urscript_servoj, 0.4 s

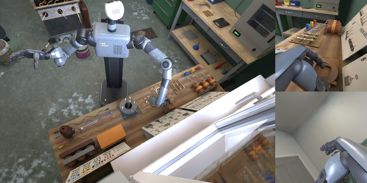R joints -7 42 23 139 -31 -55 130, 453 -461 630, 98 -8 17, -15 -89 43, 96, tips 17 -13 122, 29 106 123, 6 107 125, -18 107 121. L joints 71 65 -119 74 -113 77 21, 454 547 56, 35 55 -76, 85 -53 1, 20, tips 17 -21 124, 26 -71 125, 6 -44 75, -13 -40 67. Torso joints 742. Base. Camera 987 66 1344, -46 13 -88, 4 99 12
servoj([-0.1250, 0.7369, 0.4044, 2.4280, -0.5443, -0.9664, 2.2702]) # right
rq_move(0) # right
set_thumb([0.017, -0.013, 0.122]) # right
set_index([0.029, 0.106, 0.123]) # right
set_middle([0.006, 0.107, 0.125]) # right
set_ring([-0.018, 0.107, 0.121]) # right
servoj([1.2396, 1.1388, -2.0705, 1.2937, -1.9752, 1.3393, 0.3688]) # left
rq_move(202) # left
set_thumb([0.017, -0.021, 0.124]) # left
set_index([0.026, -0.071, 0.125]) # left
set_middle([0.006, -0.044, 0.075]) # left
set_ring([-0.013, -0.040, 0.067]) # left
set_torso([0.742])
set_base([0.000, 0.000, 0.0000])

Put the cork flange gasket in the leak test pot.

servoj([-0.1257, 0.7363, 0.4053, 2.4282, -0.5440, -0.9657, 2.2702]) # right
servoj([1.1799, 1.0821, -2.0586, 1.2096, -1.9760, 1.2951, 0.3767]) # left
rq_move(207) # left
set_thumb([0.017, -0.022, 0.124]) # left
set_index([0.026, -0.070, 0.125]) # left
set_base([0.000, 0.000, 0.0004])
